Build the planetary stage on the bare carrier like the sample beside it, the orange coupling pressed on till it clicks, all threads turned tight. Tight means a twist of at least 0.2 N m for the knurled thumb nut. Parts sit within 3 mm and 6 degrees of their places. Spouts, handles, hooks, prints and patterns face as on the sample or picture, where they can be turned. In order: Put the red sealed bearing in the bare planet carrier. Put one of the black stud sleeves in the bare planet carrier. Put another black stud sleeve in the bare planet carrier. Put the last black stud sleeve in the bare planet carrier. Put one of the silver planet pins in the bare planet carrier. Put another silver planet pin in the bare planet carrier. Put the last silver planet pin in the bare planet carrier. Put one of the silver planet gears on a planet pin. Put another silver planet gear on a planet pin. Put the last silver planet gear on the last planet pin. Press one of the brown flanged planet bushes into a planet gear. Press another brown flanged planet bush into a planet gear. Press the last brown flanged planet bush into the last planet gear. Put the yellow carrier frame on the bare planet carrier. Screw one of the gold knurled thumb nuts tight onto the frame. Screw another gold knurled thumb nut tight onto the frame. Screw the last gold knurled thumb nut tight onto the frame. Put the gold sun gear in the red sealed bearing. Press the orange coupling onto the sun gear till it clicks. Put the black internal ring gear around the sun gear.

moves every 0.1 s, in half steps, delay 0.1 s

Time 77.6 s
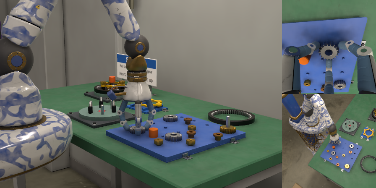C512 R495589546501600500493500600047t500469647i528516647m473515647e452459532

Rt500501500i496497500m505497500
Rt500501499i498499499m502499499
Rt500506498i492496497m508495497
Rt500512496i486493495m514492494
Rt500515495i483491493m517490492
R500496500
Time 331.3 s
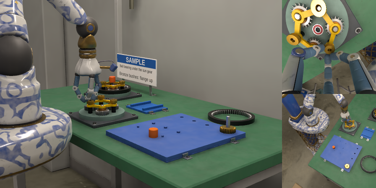C512 R452577594500600501443501418020t500479646i502515642m483508646e401462558

R504476501t500499500i513496502m498502500
Rt500499500m498502500
Rt500498500i503501500m498502500
Ri501501500
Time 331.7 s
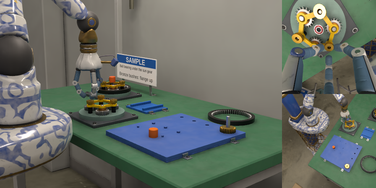C512 R453573594500600501443501418027t500479646i519511646m481510646e401460556

R504498497t500501501i498499500m502499500
R524488489t500502500i497498499m504498499
R547480480500494500500t500509497i488493495m512493495
R575480467500460500500t500501500i499500500m501499500
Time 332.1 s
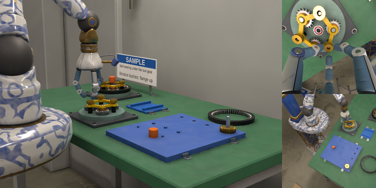C512 R455572593500600501443501418027t500479646i519510646m482511646e402460556

R596484458500424500500t500508497i491495496m509495496
R607490453500406498500t500497502i504503503m496503503
R609492453500402498500
R609494453500400498500m494503503
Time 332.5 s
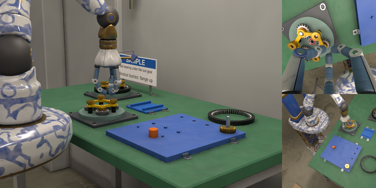C512 R473569585499600501484501401012t500485644i512507644m489507644e415458554

R609496453500400498500
R609500453502402498500
R609500453502402498500
R609500453500400498500
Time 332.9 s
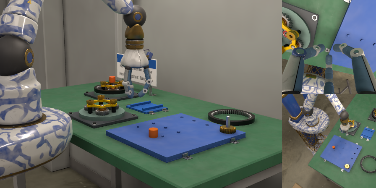C512 R495568575499600501552501415023t500480647i517510647m483510647e433460552

R607502453500400498500
R607504453500402498500
R609504453502402498500e579534480
R607504453502400498500
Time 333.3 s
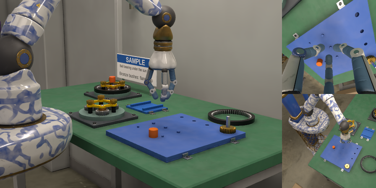C512 R518569566499600500595501469023t500480647i517510647m483510647e451465549

R607506453502400496500
R607508453500402496500
R607510453500402496500
R607514453500400498500
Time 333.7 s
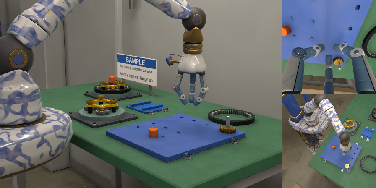C512 R540570556499600500592501538023t500480647i517510647m483510647e468474542

R604518455501400496500
R585524464500402496500
R560524475500408496500
R532516486500440498500
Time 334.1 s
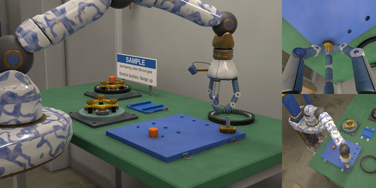C512 R561574547500600500545500589023t500480647i517510647m483510647e484489533

R513506496500476498500
hold
hold
hold
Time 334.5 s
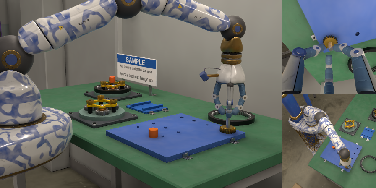C512 R565576545501600500520500598023t500480647i517510647m483510647e487494531

hold
R501512504
R503524506
R503532506
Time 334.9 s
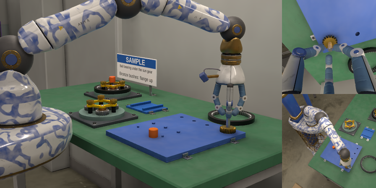C512 R565578545501600500520500598023t500480647i517510647m483510647e487494531

R502532502
R500530500
R500522500
R500508500
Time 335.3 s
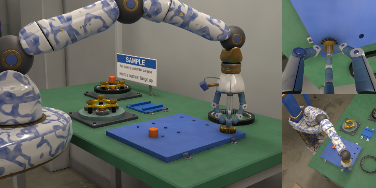C512 R566584546501600500520500598023t500480647i517510647m483510647e488498531

R500496500
R500492500
hold
hold
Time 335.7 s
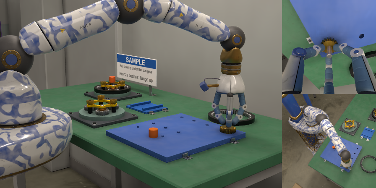C512 R566584546501600500520500598023t500480647i517510647m483510647e488498531

hold
Rt500505500i496497500m505498500
hold
Rt500505500i495497500m505497500
Rt500505500i495497500m505497500
Rt500505500i495497500m505497500
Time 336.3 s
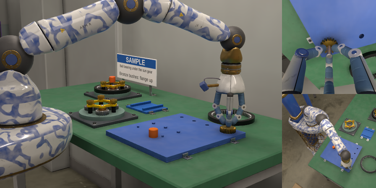C512 R566584546501600500520500598014t500485647i513507647m487508647e488498531

Rt500505500i499500500m505497500
Rt500501499i497499499m501499499
Rt500507496i490494494m509495494
Rt500511493i483490490m514492490
